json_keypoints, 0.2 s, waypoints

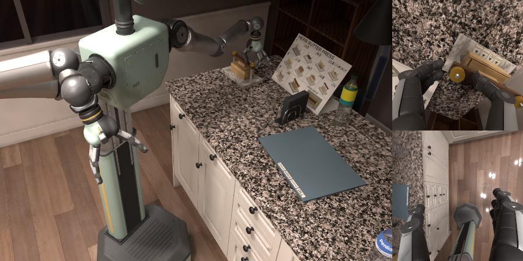R 380 -384 451, 43 8 -90, -38 -89 -26, 126, tips 0 -75 145, 23 74 147, 0 74 147, -23 74 147. L 151 860 139, 2 1 -100, -100 -2 -2, 55, tips 0 37 144, 23 -34 146, 0 -36 146, -23 -102 130. Base. Camera 989 -878 1187, -45 63 -63, 81 58 1
{"right": {"points": [328.8, -393.8, 559.5, 407.9, -319.3, 470.5, 351.9, -448.7, 432.3], "thumb": [0.0, -75.3, 145.1], "index": [23.0, 73.7, 146.7], "middle": [0.0, 73.7, 146.7], "ring": [-23.0, 73.7, 146.7]}, "left": {"points": [149.0, 859.0, 259.1, 113.4, 859.0, 138.5, 188.8, 860.4, 139.8], "thumb": [0.0, 37.5, 144.3], "index": [23.0, -34.3, 146.1], "middle": [0.0, -35.6, 146.4], "ring": [-23.0, -101.6, 129.9]}, "base": [0.0, 0.0, 0.000]}

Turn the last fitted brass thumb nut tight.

{"right": {"points": [329.0, -393.9, 559.5, 408.1, -319.2, 470.6, 352.0, -448.5, 432.2], "index": [23.0, 73.6, 146.8], "middle": [0.0, 73.6, 146.8], "ring": [-23.0, 73.6, 146.8]}, "left": {"points": [148.9, 857.8, 260.3, 113.1, 858.2, 139.7, 189.1, 859.6, 141.1], "thumb": [0.0, 37.4, 145.3], "index": [23.0, -34.9, 145.9], "middle": [0.0, -35.3, 145.9], "ring": [-23.0, -101.9, 129.7]}, "base": [-0.2, 0.1, 0.000]}
